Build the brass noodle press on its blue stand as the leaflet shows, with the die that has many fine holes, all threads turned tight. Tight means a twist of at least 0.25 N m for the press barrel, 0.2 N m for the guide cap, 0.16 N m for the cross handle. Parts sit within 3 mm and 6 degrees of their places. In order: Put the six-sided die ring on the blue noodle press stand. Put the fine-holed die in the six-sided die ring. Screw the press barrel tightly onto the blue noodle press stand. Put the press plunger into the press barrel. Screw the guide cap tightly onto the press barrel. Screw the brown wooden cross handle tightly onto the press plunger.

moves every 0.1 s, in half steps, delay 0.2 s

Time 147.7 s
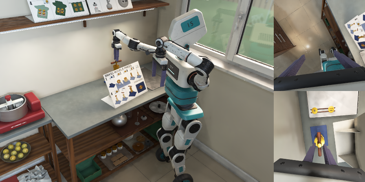C532 R464746784499600500556500417033e504679720 L545696600500600500467500594128e602645554

R500502500500392500500
R500500500500392500500e505484505
R500500500500392500500
R500500500500390500500e507484505
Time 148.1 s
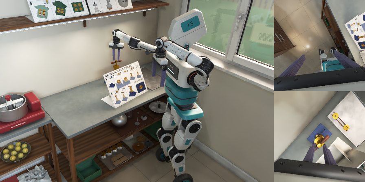C532 R464746784500600499599500486033e505676721 L545696600500600500467500594128e602645554

R500500500500390500500
R500500500500392500500e510482504
R500500500500392500500
R500500500502392500500e507482505
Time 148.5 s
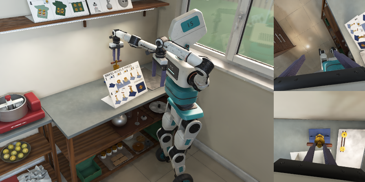C532 R464746784500600499577500564033e506673722 L545696600500600500467500594128e602645554

R500500500502390500500
R500500500500390500500e508482510
R502500500500392500500
R500500500500392500500e512478512
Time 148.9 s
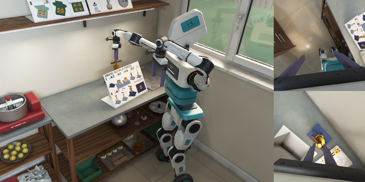C532 R464746784500600500505500600033e508669724 L545696601500600500467500594128e602645554

R500500500500392500500
R500500502500394500500
R500500500500412500500e510484510
R500500500502436500500
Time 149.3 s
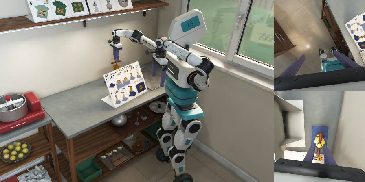C532 R464746784501600500430501571033e510664727 L545696600500600500467500594128e602645554

R500506500500464500500
R500510500500488500467
R500510500
hold
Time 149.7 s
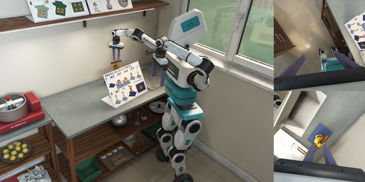C532 R464747784501600500404501528033e511662728 L545696600500600500467500594128e602645554

hold
R500500500500504500500
R500504500500526500500
R500510500500552500500e495510495
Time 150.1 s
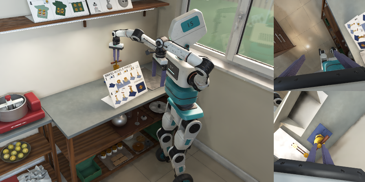C532 R464748784501600500404500527021e511662728 L545696600500600500467500594128e602645554

R500514500500580500500e491516492
R500518500498600500500e488524490
R500520500498608500500e486526487
R500518500498610500500e486526487
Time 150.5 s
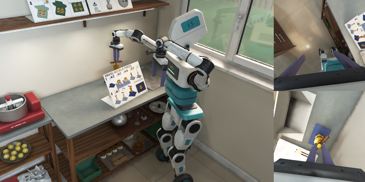C532 R464748784500600501420500560021e510664727 L546696600500600500467500594128e602645554

R500518500498610498500e488528490
R500516500498610498500e489526492
R500516500498610500500e489524492
R500516500498612500500e491522492
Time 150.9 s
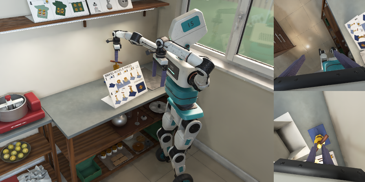C532 R464748784500600500489500599021e507669724 L546696600500600500467500594128e602644554

R500516500498612500500e491524492
R500516500498610500500e491524492
R500516500498610500500e491522494
R500516500498610498500e493522495
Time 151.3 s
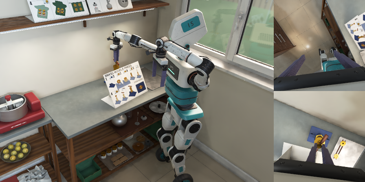C532 R464748784499600500567500575021e506673722 L546696600500600500467500594128e602645554

R500516502498610498500e492524497
R500516502498610500500e492522497
R500516500498610500500e495518495
R500516500498612500500e495520495
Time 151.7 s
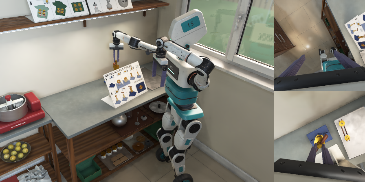C532 R464749784500600500600500502021e504676721 L546696600500600500467500594128e602645554

R500516502498612500500e495522495
R500516502498610500500e494520497
R500516500498610498500e497518495
R502516500498610498500e497518495
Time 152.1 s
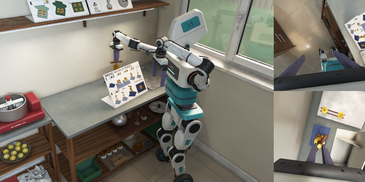C532 R463749784499600500568501427021e504680720 L546696600500600500467500594128e602645554

R500516500498610500500e497516495
R500516502500608500500e497514495
R500516500498590498500
R500516500498566498500
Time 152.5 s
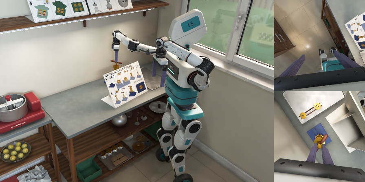C532 R464749784499600501492500400021e503682719 L546696600500600500467500594128e602645554

R502514500498538498500
hold
hold
R500508500500500500500
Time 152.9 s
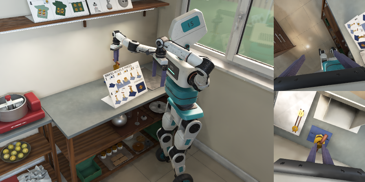C532 R464749784500600501445500416021e503684719 L546696600500600500467500594128e602645554

R500502500500500500512
hold
R500500500
hold
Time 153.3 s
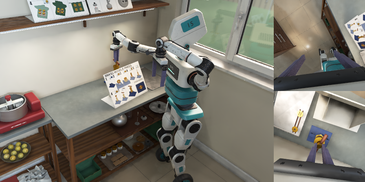C532 R464749784499600501444500417021e503684719 L545696600500600500467500594128e602645554

hold
hold
hold
R500492500
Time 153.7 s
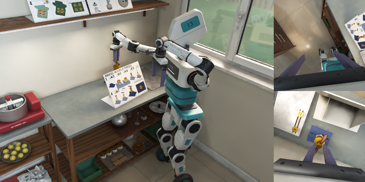C532 R464749784500600501444500417033e503684719 L545696600500600500467500594128e602645554

R500484500500496500500
R500488500500474500500
R500496500500448500500
R500500502500422500500e504488503
R500500500500402500500
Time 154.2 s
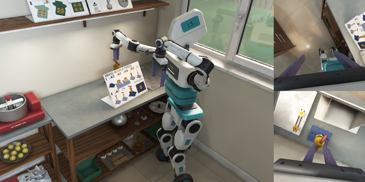C532 R464746784500600501451500413033e503683719 L545696600500600500467500594128e602644554

R500500500500394500500e504486503
R500500500500392500500
R500500500500390500500e503486505
R500500500500390500500
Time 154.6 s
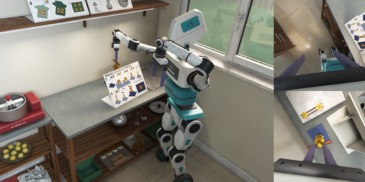C532 R464746784499600500518501402033e503680720 L545696600500600500467500594128e602645554

R500500500500392500500e505484505
R500500500500392500500
R500500500500392500500
R500500500500392500500e505484505
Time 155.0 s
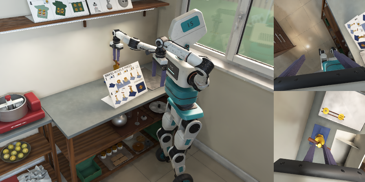C532 R464746784499600500585500447033e504677721 L545696600500600500467500594128e602645554

R500500500500390500500
R502500500500390500500e507482505
R500500500500392500500
R500500500500392500500e509482508
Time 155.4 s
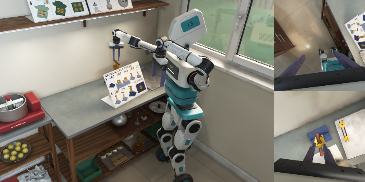C532 R464746784500600499596500527033e505674722 L545696601500600500467500594128e602644554

R500500500502390500500
R500500500502390500500
R500500498500392500500e508480510
R500500500500392500500
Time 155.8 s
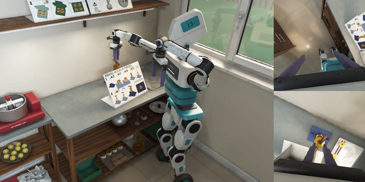C532 R464746784500600500545500590033e507670723 L545696600500600500467500594128e602645554

R500500502500392500500e512478514
R500500500500392500500
R500500500500390500500
R500500500502394500500e512480512
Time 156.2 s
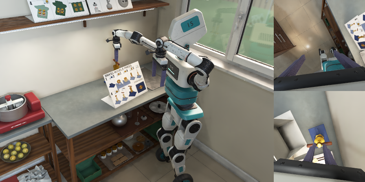C532 R464746784501600500464501593033e509666726 L545696601500600500467500594128e602645554

R500500500500412500500
R500500500500436500500
R500506500500464500500
R500512500500488500467
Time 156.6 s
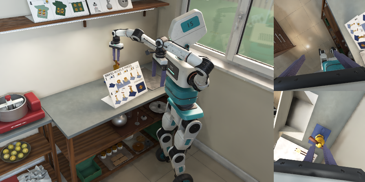C532 R464746784501600500409501542033e511662729 L545696600500600500467500594128e602645554

hold
hold
hold
hold
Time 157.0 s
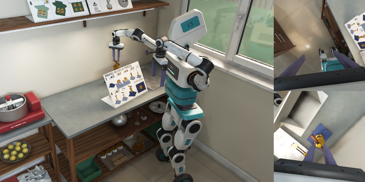C532 R464748784501600500404501527033e511662729 L545696600500600500467500594128e602645554

hold
R500500500500504500500
R500504500500526500500
R500510500500552500500
R500514500500580500500e490516490
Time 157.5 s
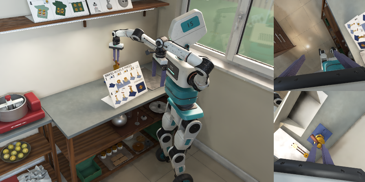C532 R464748784501600500404501528021e511662729 L545696601500600500467500594128e602645554

R500518500500600500500e488520490
R500520500500608500500e486524487
R500520500498610500500e486526487
R500520500498610500500e486526487
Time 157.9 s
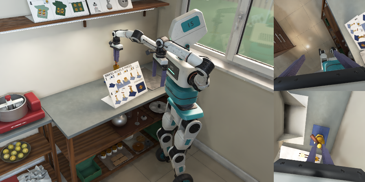C532 R464748784500600500434500575021e510665727 L546696600500600500467500594128e602645554

R500520500498610498500e488528488
R500520500498612498500e489528492
R500520500498612498500e489526492
R500520500498610500500e489524492
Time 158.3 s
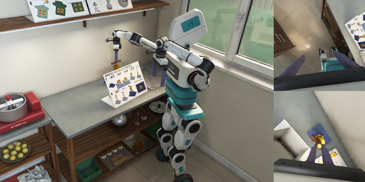C532 R464748784500600500510500600021e507669724 L546696600500600500467500594128e602644554

R500520502498610500500e491524494
R500520502498610500500e490524496
R500520502498610500500e490524498
R500520502498610500500e493522495
